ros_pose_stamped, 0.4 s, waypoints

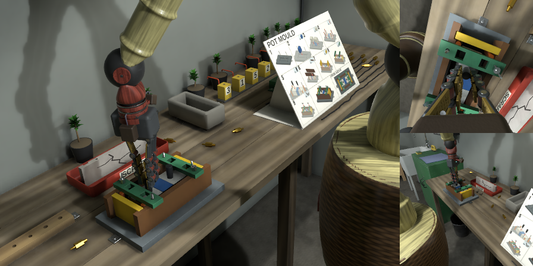R 588 149 109, -1 -5 -100, 100 3 -1, 15. Camera 144 901 693, 32 -81 -49, -94 -33 -7
pose: {position: {x: 0.5880, y: 0.1493, z: 0.1093}, orientation: {x: 0.696, y: 0.717, z: -0.022, w: 0.012}}
gripper: {position: 0.0153}

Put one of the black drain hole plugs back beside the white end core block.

pose: {position: {x: 0.5872, y: 0.1490, z: 0.1102}, orientation: {x: 0.696, y: 0.717, z: -0.019, w: 0.013}}
gripper: {position: 0.0303}
